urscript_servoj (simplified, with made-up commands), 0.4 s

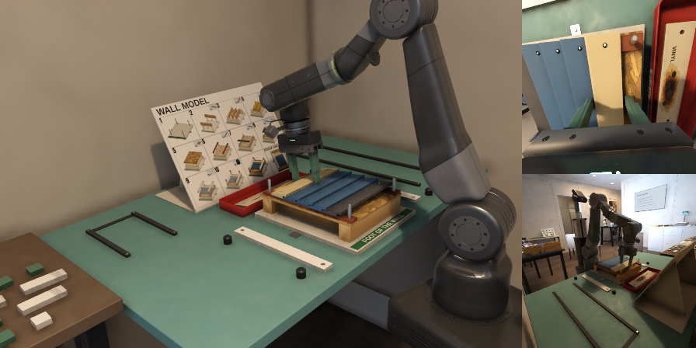R joints -20 30 84 1 77 96, 493 94 70, -18 -5 -98, 95 24 -19, 59. Torso joints 298. Base. Camera -444 788 534, 80 -48 -36, -53 -85 -5
servoj([-0.3533, 0.5248, 1.4662, 0.0166, 1.3400, 1.6716])
rq_move(119)
set_torso([0.298])
set_base([0.000, 0.000, 0.0000])

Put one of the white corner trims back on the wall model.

servoj([-0.3542, 0.5187, 1.4597, 0.0167, 1.3527, 1.6726])
rq_move(103)
set_base([0.000, 0.000, 0.0005])
